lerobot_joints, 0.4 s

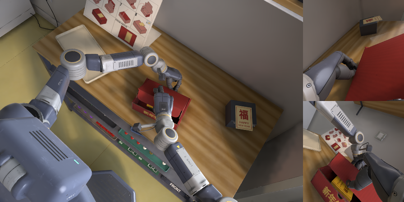R joints 38 75 -99 108 13 -34 70, 522 38 955, 39 39 -83, 65 52 55, 54, tips 15 12 124, 24 81 126, 6 81 125, -10 40 65, -21 39 60. L joints 19 80 -92 48 109 -47 -10, 654 33 869, -18 -27 -95, -83 56 0, 0, tips 14 -44 124, 24 -51 125, 6 -52 125, -10 -42 60, -21 -40 54. Torso joints 532. Base. Camera 104 -196 1889, 38 23 -89, 65 -76 8
{"right_j1.pos": 37.7, "right_j2.pos": 75.5, "right_j3.pos": -99.2, "right_j4.pos": 107.8, "right_j5.pos": 12.8, "right_j6.pos": -33.5, "right_j7.pos": 70.0, "right_grip.pos": 56, "right_thumb_x.pos": 15.3, "right_thumb_y.pos": 11.8, "right_thumb_z.pos": 124.0, "right_index_x.pos": 23.7, "right_index_y.pos": 80.8, "right_index_z.pos": 125.6, "right_middle_x.pos": 5.9, "right_middle_y.pos": 80.9, "right_middle_z.pos": 125.2, "right_ring_x.pos": -9.7, "right_ring_y.pos": 40.3, "right_ring_z.pos": 65.3, "right_little_x.pos": -21.5, "right_little_y.pos": 38.7, "right_little_z.pos": 59.7, "left_j1.pos": 19.2, "left_j2.pos": 80.2, "left_j3.pos": -92.2, "left_j4.pos": 47.7, "left_j5.pos": 109.0, "left_j6.pos": -47.2, "left_j7.pos": -9.7, "left_grip.pos": 0, "left_thumb_x.pos": 14.4, "left_thumb_y.pos": -43.9, "left_thumb_z.pos": 124.3, "left_index_x.pos": 24.5, "left_index_y.pos": -51.1, "left_index_z.pos": 125.4, "left_middle_x.pos": 5.8, "left_middle_y.pos": -52.0, "left_middle_z.pos": 125.2, "left_ring_x.pos": -10.0, "left_ring_y.pos": -41.5, "left_ring_z.pos": 60.5, "left_little_x.pos": -21.2, "left_little_y.pos": -40.0, "left_little_z.pos": 54.4, "t1.pos": 532.3, "forward.pos": 0.0, "left.pos": 0.0, "turn_left.pos": 0.0}

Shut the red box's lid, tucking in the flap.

{"right_j1.pos": 35.8, "right_j2.pos": 80.0, "right_j3.pos": -102.0, "right_j4.pos": 105.4, "right_j5.pos": 23.8, "right_j6.pos": -32.8, "right_j7.pos": 69.7, "right_grip.pos": 35, "right_thumb_x.pos": 15.2, "right_thumb_y.pos": 22.2, "right_thumb_z.pos": 123.1, "right_index_x.pos": 23.7, "right_index_y.pos": 75.4, "right_index_z.pos": 124.7, "right_middle_x.pos": 5.8, "right_middle_y.pos": 75.5, "right_middle_z.pos": 124.2, "right_ring_x.pos": -9.7, "right_ring_y.pos": 40.3, "right_ring_z.pos": 64.2, "right_little_x.pos": -20.5, "right_little_y.pos": 39.6, "right_little_z.pos": 57.7, "left_j1.pos": 19.2, "left_j2.pos": 80.2, "left_j3.pos": -92.3, "left_j4.pos": 47.9, "left_j5.pos": 108.9, "left_j6.pos": -47.1, "left_j7.pos": -9.5, "left_grip.pos": 0, "left_thumb_x.pos": 14.7, "left_thumb_y.pos": -47.4, "left_thumb_z.pos": 123.2, "left_index_x.pos": 23.8, "left_index_y.pos": -48.9, "left_index_z.pos": 124.5, "left_middle_x.pos": 5.5, "left_middle_y.pos": -50.2, "left_middle_z.pos": 124.6, "left_ring_x.pos": -10.5, "left_ring_y.pos": -41.3, "left_ring_z.pos": 59.7, "left_little_x.pos": -20.0, "left_little_y.pos": -39.4, "left_little_z.pos": 54.9, "t1.pos": 532.1, "forward.pos": 0.0, "left.pos": 0.1, "turn_left.pos": 0.0}
